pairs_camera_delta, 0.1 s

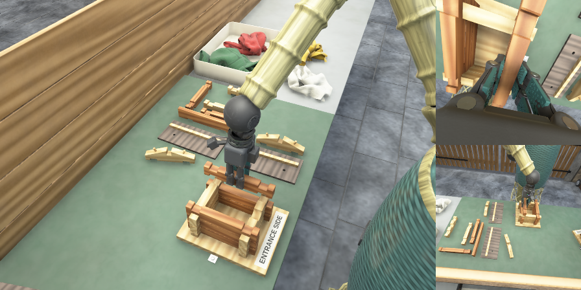R 56 91 930, 0 71 71, 44 -63 64, 23. Base. Camera 880, -1 -71 -70

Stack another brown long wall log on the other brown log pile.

position x=+6 y=+4 z=+5 rotation rx=+0.0 ry=+0.0 rz=-0.6 grip=-23 | base forward=+0 left=+0 turn_left=+0.0
